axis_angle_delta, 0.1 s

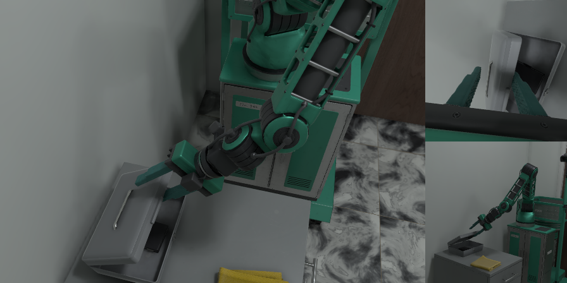R 754 -261 163, 9 -74 -67, -1 67 -74, 60. Camera 1192 -5 918, -62 -16 -77, -25 97 0

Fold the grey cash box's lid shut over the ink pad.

position: 0.0 1.5 -2.9; rotation: 0.97 -0.13 0.22 6.7; gripper: 6.0
